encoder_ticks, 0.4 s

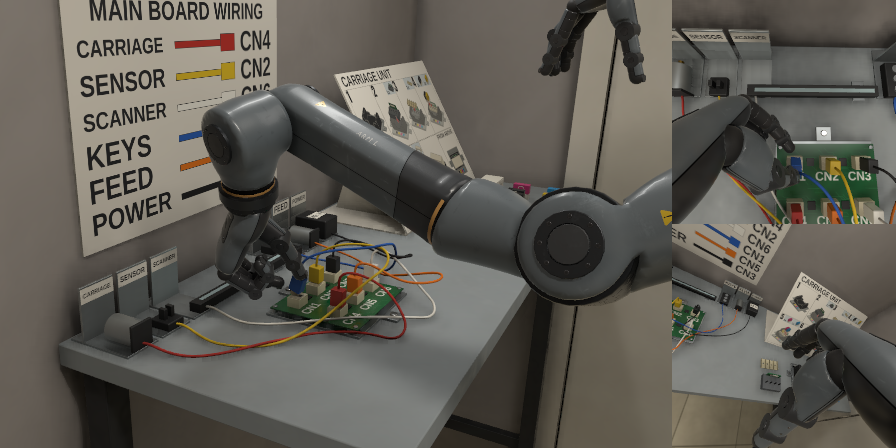R joints 92 51 -61 123 71 -98 89, 504 11 310, 0 0 -100, 100 0 0, 96, tips 17 -13 122, 29 106 124, 6 107 125, -18 107 121. L joints 47 29 6 55 36 -95 52, 683 363 51, -14 -68 -72, -57 -53 62, 9, tips 15 -26 125, 25 -60 125, 6 -44 70, -13 -40 62. Torso joints 607. Base. Camera 49 828 378, 72 -62 -31, -65 -76 3
3097,2627,1359,3447,2856,935,3058,96,17,-13,122,29,106,124,6,107,125,-18,107,121,2586,2381,2121,2677,2454,971,2644,9,15,-26,125,25,-60,125,6,-44,70,-13,-40,62,607,0,0,2048

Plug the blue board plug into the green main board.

3097,2625,1358,3444,2855,936,3057,96,17,-13,122,29,106,124,6,107,125,-18,107,121,2586,2380,2119,2670,2452,977,2643,0,16,-34,124,24,-60,125,6,-44,70,-13,-40,62,607,0,0,2048
